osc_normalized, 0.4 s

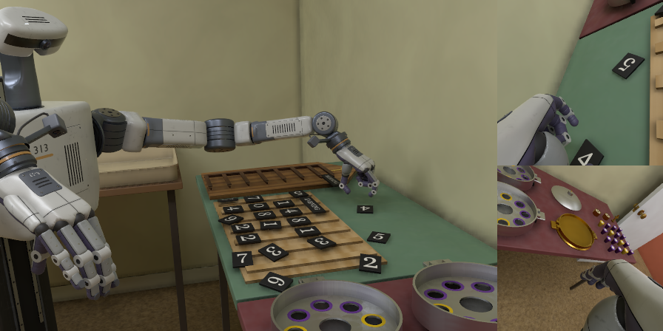R 516 -353 223, 0 0 -100, 100 0 0, 96, tips 15 -12 123, 21 106 124, 4 106 125, -13 107 122, -28 104 102. L 673 547 60, 4 4 -100, -97 24 -3, 36, tips 15 -12 115, 15 -82 116, 6 -43 74, -10 -40 66, -22 -39 59. Base. Camera 959 -744 488, -43 87 -25, 90 43 -5

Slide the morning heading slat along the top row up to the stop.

[0.000, 0.000, 0.000, 0.000, 0.000, 0.000, -1.00, 0.000, 0.000, 0.000, 0.000, 0.000, 0.000, 0.000, 0.000, 0.000, 0.000, 0.000, 0.000, 0.000, 0.000, 0.000, 0.036, 0.135, -0.139, -0.198, 0.017, 0.555, 0.24, 0.001, 0.009, -0.009, 0.001, -0.006, -0.012, 0.000, -0.002, 0.003, 0.000, 0.000, 0.003, 0.000, -0.002, 0.003, 0.000, 0.000, 0.000]
